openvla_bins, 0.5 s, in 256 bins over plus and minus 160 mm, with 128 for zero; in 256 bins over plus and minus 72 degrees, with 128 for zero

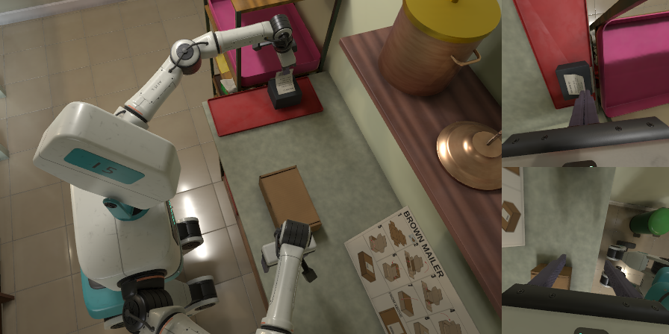R 91 269 1057, -3 45 89, -95 28 -17, 94. L 130 -359 1385, 15 26 95, -30 -91 29, 0. Base. Camera 1215, 2 -45 -89

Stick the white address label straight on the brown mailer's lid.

128 128 128 128 128 128 188 134 137 88 128 128 128 0 128 128 128
